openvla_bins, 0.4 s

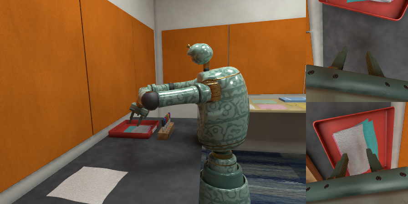R -81 101 1483, -36 90 25, -91 -40 13, 46. L -121 134 1305, -35 90 26, 90 40 -16, 46. Base. Camera 493, -5 -98 -17

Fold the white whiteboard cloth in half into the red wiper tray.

128 128 128 128 128 128 106 128 128 128 128 128 128 106 131 216 131
